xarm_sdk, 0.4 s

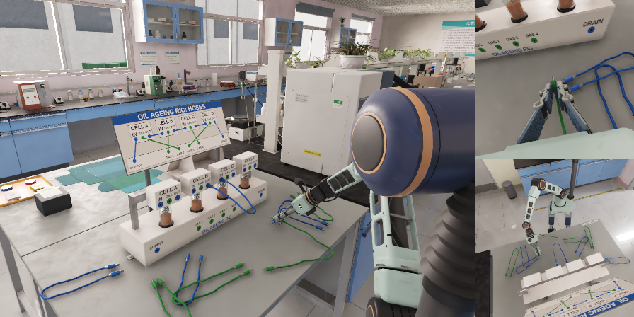R 694 -188 61, 63 32 -71, 48 -88 3, 12. Base. Camera -210 481 727, 83 -43 -34, -45 -89 2
arm.set_servo_cartesian([694.0, -187.6, 61.1, 177.6, -44.9, 30.1])
arm.set_gripper_position(75)
base.move(0.0, 0.0, 0.0)

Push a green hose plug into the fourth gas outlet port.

arm.set_servo_cartesian([748.4, -130.6, 62.8, 178.5, -45.2, 23.6])
arm.set_gripper_position(0)
